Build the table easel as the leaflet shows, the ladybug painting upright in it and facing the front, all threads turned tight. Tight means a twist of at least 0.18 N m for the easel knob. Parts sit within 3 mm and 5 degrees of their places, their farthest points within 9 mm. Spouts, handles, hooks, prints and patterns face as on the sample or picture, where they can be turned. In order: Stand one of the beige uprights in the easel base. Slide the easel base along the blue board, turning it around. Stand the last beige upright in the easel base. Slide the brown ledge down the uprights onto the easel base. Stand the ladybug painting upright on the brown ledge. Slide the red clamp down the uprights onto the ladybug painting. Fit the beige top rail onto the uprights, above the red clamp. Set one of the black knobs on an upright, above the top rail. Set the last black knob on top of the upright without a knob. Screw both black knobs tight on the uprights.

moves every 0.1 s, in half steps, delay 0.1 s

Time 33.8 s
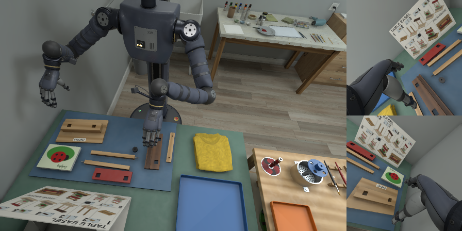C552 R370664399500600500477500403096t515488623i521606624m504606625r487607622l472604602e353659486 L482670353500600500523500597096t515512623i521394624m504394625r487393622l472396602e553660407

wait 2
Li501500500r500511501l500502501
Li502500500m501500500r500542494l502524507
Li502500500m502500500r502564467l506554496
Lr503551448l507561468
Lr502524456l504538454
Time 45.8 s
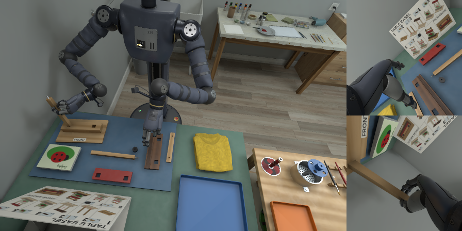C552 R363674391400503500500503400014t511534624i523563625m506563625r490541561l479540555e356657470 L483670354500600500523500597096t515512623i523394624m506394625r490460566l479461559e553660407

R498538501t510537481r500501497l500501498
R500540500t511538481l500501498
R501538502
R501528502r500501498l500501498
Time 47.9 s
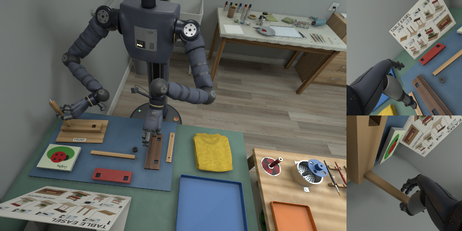C552 R368684391400504500500504400042t510519624i523576626m504576625r490540559l478541553e361664468 L482670353500600500523500597096t515512623i523394624m506394625r490460566l479461559e553660407

R559490500497492474500t503475500i500522500m502526500r500500503l501498505e512506489
R549486503498490467500t502482499i500513500m501517499r500500502l500500503
R545482503497490465500m500507500r500500502l500501503
R541476501496490463500i500502499r500500502l500500502
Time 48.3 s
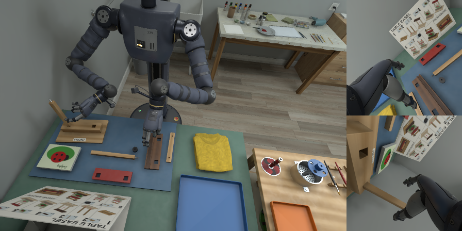C552 R380682391403523494506502400096t514491624i523602626m506605625r490540563l478539558e363665467 L482670353500600500523500597096t515512623i523394624m506394625r490460566l479461559e553660407

R536468499496490463500r500500502
R527460499497490465500r500500502
R513454500497490465500
R497450499497490465500
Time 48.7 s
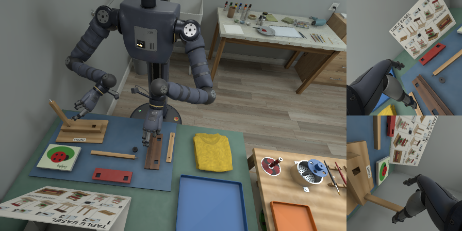C552 R387677391411545487513498401096t515490623i523600626m506605626r490540565l478539559e363664467 L483670353500600500523500597096t515512623i523394624m506394625r490460566l479461559e553660407

R484450500497490465500e459466522
R472454499495490466500e454458532
R467458497495490466500
R463462499497490465500
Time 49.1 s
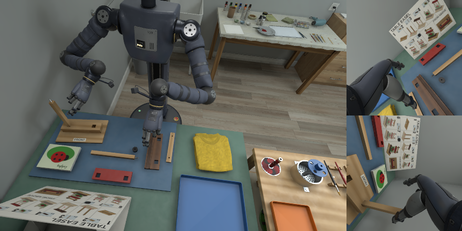C552 R385667390427565480519491402096t515490623i523600626m506605626r490540566l478539560e355658472 L482670353500600500523500597096t515512623i523394624m506394625r490460566l479461559e553660407

R459466499496490463500
R453474501496488463500
R448480501497488465500
R505504509498500501500 L483490511 B500500499
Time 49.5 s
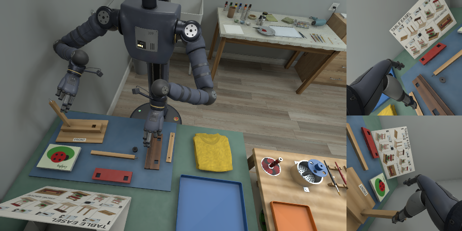C552 R380661388446580474523484404096t515490623i523600626m506604626r490540566l478539560e346648482 L485671352499600501523499597096t515512623i523394624m506394625r490460566l479461559e553660407

L482494509
L487498505 B500500500
R503506505499500503500 L488496507
R503506505
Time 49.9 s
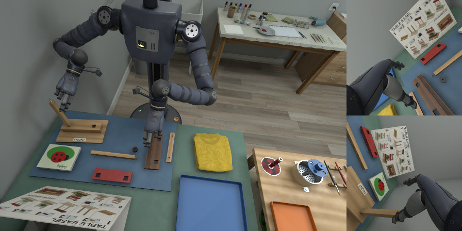C552 R380661388446580473523484404096t515490623i523600626m506604626r490540566l478539560e346648482 L484670353499600500523500597096t515512623i523394624m506394625r490460566l479461559e553660407

Re510516493
B500500500
R496502500
L494502501
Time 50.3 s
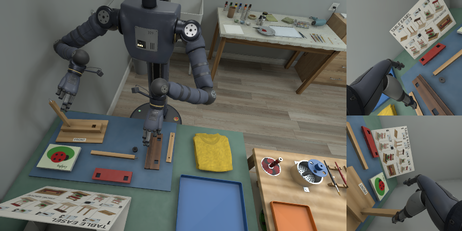C552 R381662389445579473524484404096t515490623i523600626m506604626r490540566l478539560e347650481 L483669353500600500523500597096t515512623i523394624m506394625r490460566l479461559e553660407

hold
hold
L496500500
Re513522502
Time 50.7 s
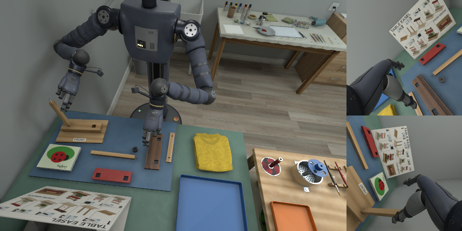C552 R381661389445579473524484404096t515490623i523600626m506604626r490540566l478539560e347650481 L483670354500600500523500597096t515512623i523394624m506394625r490460566l479461559e553660407

Re526544502
R497502499e535554502 L497500499
Re537552501
Re527536499
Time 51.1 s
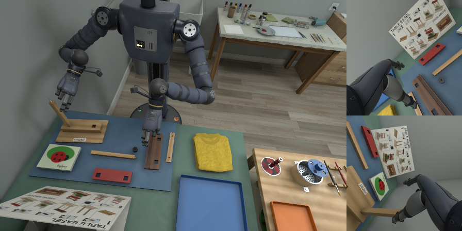C552 R380662389445579473524484404096t515490623i523600626m506604626r490540566l478539560e352657481 L482670354500600500523500597096t515512623i523394624m506394625r490460566l479461559e553660407

hold
hold
hold
hold
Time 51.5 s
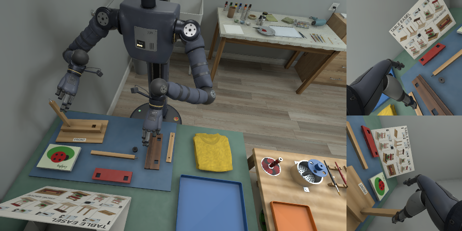C552 R380662389445579473524484404096t515490623i523600626m506604626r490540566l478539560e355662481 L482670354500600500523500597096t515512623i523394624m506394625r490460566l479461559e553660407

R521520484506504486500t500503501i501503499
R538546468510508472500t500513501i501494499m501491499
R538574470512510468500t500515500i501493499m501489499
R528590485512510468500t500511500i500493499m500489500
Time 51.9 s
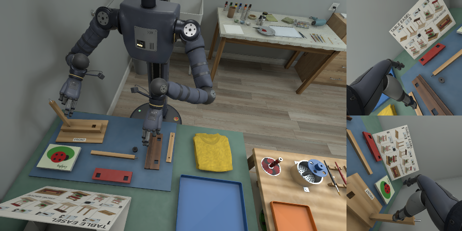C552 R386669385455587479518486403086t515497625i524596627m506600625r490540566l478539560e359665477 L482670354500600500523500597096t515512623i523394624m506394625r490460566l479461559e553660407

R512598505512510467500t500503499
R496600518512510467500t500501500i500496500m500495500
R486602525512510467500t500505500i500498500m500499500
R484600525512508468500t500512500i500495500m500496499r500500498l501500498
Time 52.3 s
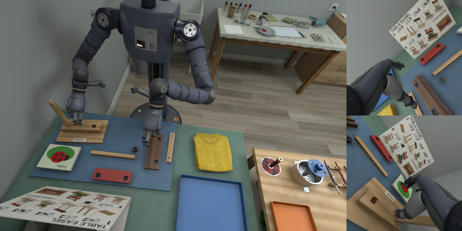C552 R388690387477597490508492401071t515505624i524590625m506591625r490540566l478539560e365672482 L482670354500600500523500597096t515512623i523394624m506394625r490460566l479461559e553660407

R486588517512508471500t500500501i500499500m500498500r500500501l501500500
R491572509509508475500t500496500i500499500r500500501
R494562506507506483500l500500501
R496556505503504489500
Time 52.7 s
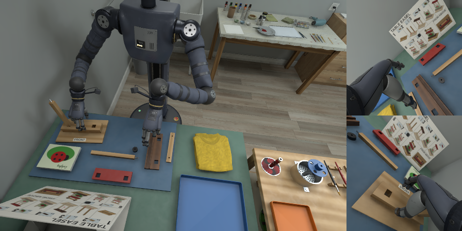C552 R386708391497600499501499400067t515507625i524588625m506588625r490540566l479539559e366674491 L482670354500600500523500597096t515512623i523394624m506394625r490460566l479461559e553660407

R498548501
R500538500
R500520500
hold
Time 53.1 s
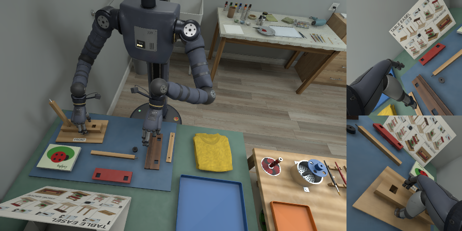C552 R386718391500600500500500400069t515505624i524588625m506588625r490540566l479539560e369676493 L482670354500600500523500597096t515512623i523394624m506394625r490460566l479461559e553660407

R500500500500500500500
hold
Rt500505500i500496500m500496500
Rt500513500i500488500m500488500
Ri500488500m500488500
Rt500503500i500499500m500499500
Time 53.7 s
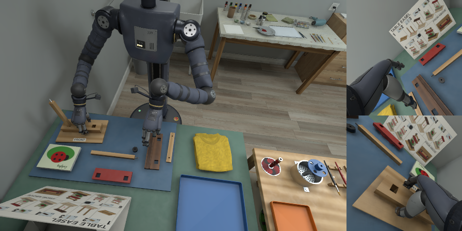C552 R386718391500600500500500400053t515513624i524581626m506581625r490540566l479539560e369676493 L482670354500600500523500597096t515512623i523394624m506394625r490460566l479461559e553660407

Rt501513498i499495499m500495498r500500498l500500498
Rt502528494i499488498m500488497r500500497
Rt503538489i498481497m499482495l501500497
Rr500500497
R504498503t503538487i498478495m499479494r500500497l501501497
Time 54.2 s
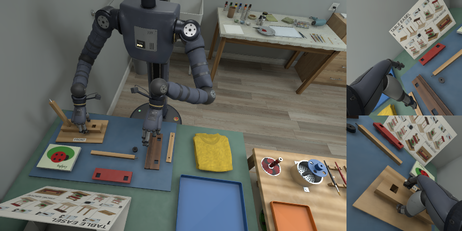C552 R386718391500600500500500400046t515518624i523579625m506579625r490540563l479539557e369676493 L482670354500600500523500597096t515512623i523394624m506394625r490460566l479461559e553660407

R524498515500498500500t504537488r500500497
R546498527500496500500t504534490i499480496m500481495r500500497l500500498
R565500533500492500500t504531492i499483497m500483496r500500497l500500498
R572500532502488499500t503527494i500485498m500485497l500500498
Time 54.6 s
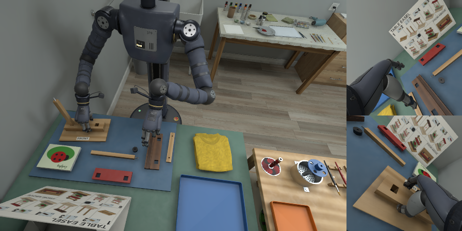C552 R392718394500600500501500400046t514518624i523578625m506579625r491540560l479540554e370677495 L482670353500600500523500597096t515512623i523394624m506394625r490460566l479461559e553660407

R573500526502480499500t503523495i500487498m500487497r500501498l500501498
R573500522499474498500t502520496i500488499m501489498
R571500523499468498500t502519497i500490499m501490498r499501499l500501499
R569500522502464499500r499501499l500501499
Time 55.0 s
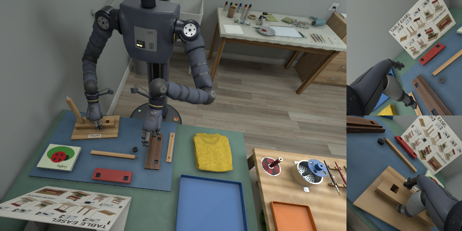C552 R405718399500600500516500401047t515517624i523579626m506578625r491541558l479541552e372678497 L482670353500600500523500597096t515512623i523394624m506394625r490460566l479461559e553660407

R565500520502460499500t502522495i499487498m500489497
R560500518501458497500t502525494i499486498r500501499
R550500516501458497500t501527494r500501499
R543500516501458497500t500530493i500484497m500489497
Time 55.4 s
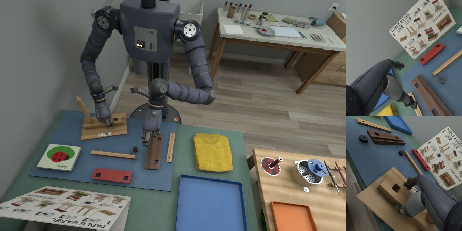C552 R417718403500600500542500409047t517516625i522579626m506576625r490542557l478542551e370677495 L482670353500600500523500597096t515512623i523394624m506394625r490460566l479461559e553660407

R536500512500458500500t499531492i500483497m500488497r500501499
R533500512500458500500t497532491
R528500510502456499500m500489497
R524500510501456497500t494531492m501490497
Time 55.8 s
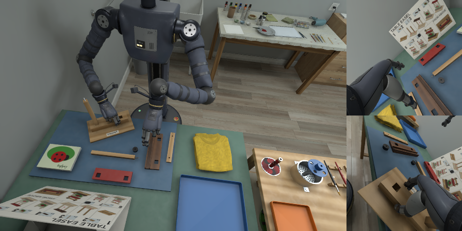C552 R424718405499600500566501425047t520516625i522579626m505575625r490542556l478542551e367674491 L482670354500600500523500597096t515512623i523394624m506394625r490460566l479461559e553660407

R521500509501456497500
R518500508500456500500t491530492m501491498
R515500508500456500500t488529492i502483497m500492498
R512500505500456500500
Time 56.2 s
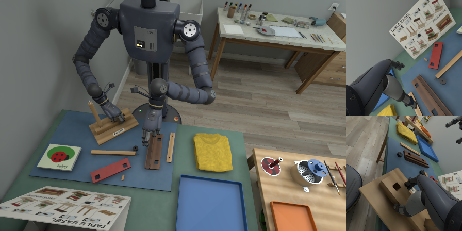C552 R427718407499600500585501447047t522515625i521580625m506575625r490543556l478542551e364672485 L482670354500600500523500597096t515512623i523394624m506394625r490460566l479461559e553660407

R509500504499456498500t487529492m501493498
R506500503501456497500t486531492m501493498
R505500502502456499500t486533491i502480497m501492498
R504500500500454500500
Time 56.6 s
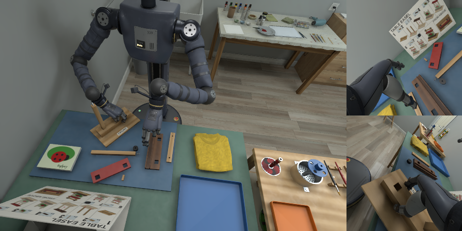C552 R429718407500600500596500473049t522514625i522581625m506575625r490543556l478542551e364670479 L482670354500600500523500597096t515512623i523394624m506394625r490460566l479461559e553660407

R502500499500454500500t485533491m501491498
R499500498500456500500i501481497
R499500498500456500500t487532491
R499500498500456500500t488531491i500482497
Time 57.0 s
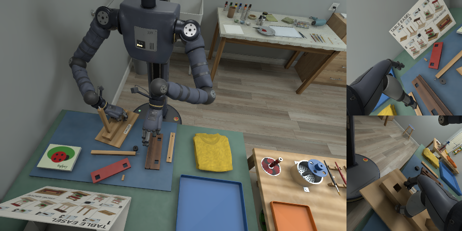C552 R429718407500600500600500503049t516515625i524581626m507576625r490543556l478542551e365668471 L482670354500600500523500597096t515512623i523394624m506394625r490460566l479461559e553660407

R498500496500456500500
R497500495500456500500t490530492i500483497m500490497
R497500495500456500500t491529492
R497500495500454500500
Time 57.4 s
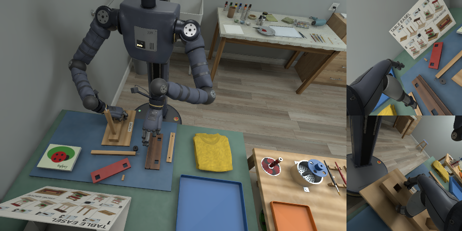C552 R428718406500600500595500531049t515515624i524581625m507576625r490543556l478542551e367667464 L482670354500600500523500597096t515512623i523394624m506394625r490460566l479461559e553660407

R496500493500456500500
R495500491501456502500
R495500491501456502500t491531491i500482497
R497500490500456500500
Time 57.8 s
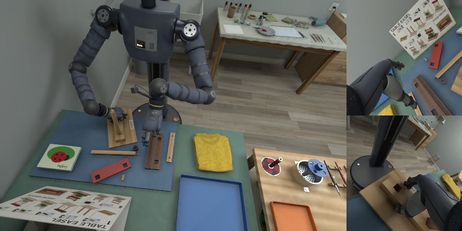C552 R428718405500600500582500557049t516515624i524581625m507576625r490543556l478542551e371666456 L482670354500600500523500597096t515512623i523394624m506394625r490460566l479461559e553660407

R497500490500454500500t489533490i500480497m500489497
R497498490500454500500t489535490i500479497m500488497
R498498488500454500500
R500500487500454500500t489534490e523478458
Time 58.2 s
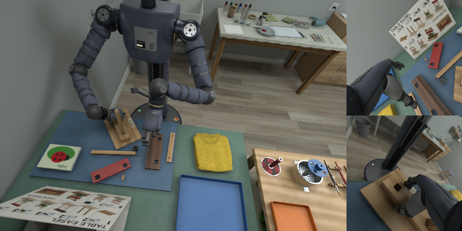C552 R427718403500600500562500578049t516515624i524581625m507576625r490543556l478542551e375663448 L482670354500600500523500597096t515512623i523394624m506394625r490460566l479461559e553660407

R500500484500456500500e520470453
R499500482500456500500t492531491i499482497m500489497e519464451
R502500478500456500500e525464450
R507500471500458500500t492530492e534464450
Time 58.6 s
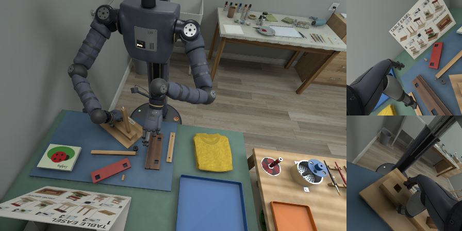C552 R427718399500600501536499593049t515515624i524581626m507577625r490543556l478542551e379658439 L482670354500600500523500597096t515512623i523394624m506394625r490460566l479461559e553660407

R519500460500464500500e549466447
R528498455500472500500e557468449
R523498467e541478467
R513500486498492501500
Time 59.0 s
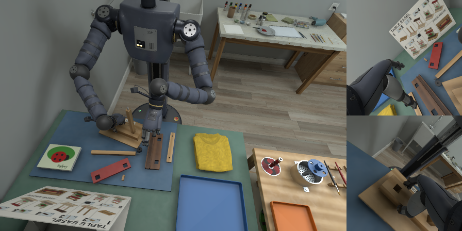C552 R430718391500600501516499599048t511516624i525580625m507577625r490543556l478542551e388651429 L482670354500600500523500597096t515512623i523394624m506394625r490460566l479461559e553660407

Rt500529493i499484498
R501498502
R501498502499498498500t500521496i499488498m499491498
Rt500507499i500496499m500497499
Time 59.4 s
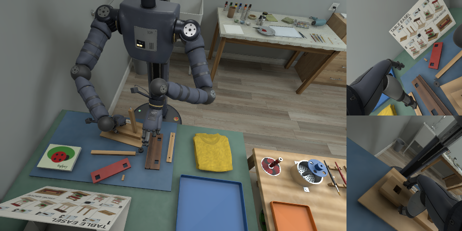C552 R431718391500600500515500599048t509515624i525580625m507577625r490543556l478542551e390650427 L482670353500600500523500597096t515512623i523394624m506394625r490460566l479461559e553660407

Rt500499500i500501500m500501500
R500496500t500498500i500503500m500502500
R500492500t499498500i500504500m500504500
R501470502500502500500t499497500i500504500m500504500
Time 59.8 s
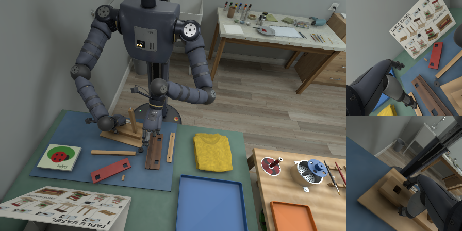C552 R431718391500600500514500599053t509513624i525582625m507579625r490543556l478542551e390650427 L482670354500600500523500597096t515512623i523394624m506394625r490460566l479461559e553660407

R500450504500506500500t503491500i499507500m500508500r500500503l500500503e474474498
R499454512500520500500t505493500i499504500m499506500r500499504l500499503e462472502
R501474522500532500500t505496500r500498507l501497504e457488514
R503486526500538500500t503500500i499499500r500499504l501498505
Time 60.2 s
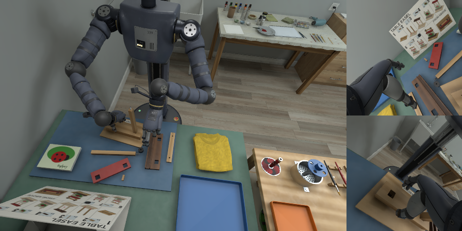C552 R431709392500600500524500597067t512505624i524588625m507587625r490542559l478541554e385646427 L482670354500600500523500597096t515512623i523394624m506394625r490460566l479461559e553660407

R502488524500538500500r500500504l500500503
R502484524502538499500t501501500r500500502l500500503
R502482521500538500500r500500502
R501480515500538500500r500500502
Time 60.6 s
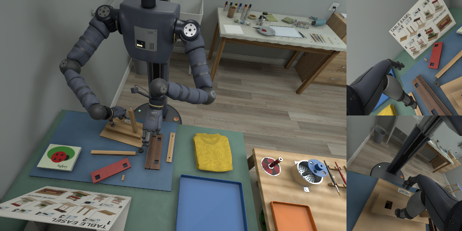C552 R431706398500600500550500587067t514506624i524587625m506587625r490541564l478539558e376647433 L482670354500600500523500597096t515512623i523394624m506394625r490460566l479461559e553660407

R500480504500538500500r500500502l500500501
R500484491500538500500r500499501
R499490480500538500500
R497494474500538500500
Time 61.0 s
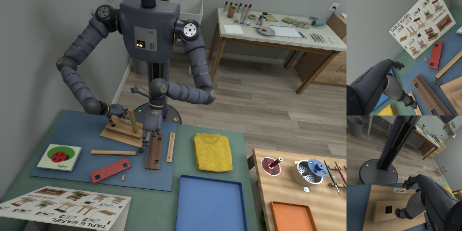C552 R431703398499600500572501569066t514506624i524587625m506587625r490540566l478539559e370647438 L482670354500600500523500597096t515512623i523394624m506394625r490460566l479461559e553660407

R498496471499538498500
R496500472499538498500
R496502472500538500500
R496502472500538500500
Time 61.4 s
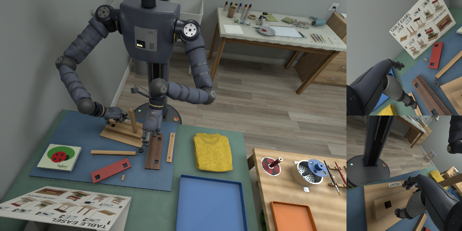C552 R431702392500600500589500546066t514506624i524587625m506587625r490540566l478539559e367648441 L482670354500600500523500597096t515512623i523394624m506394625r490460566l479461559e553660407

R498502471500538500500
R496502472500538500500
R496502472500538500500
R497502474498538501500
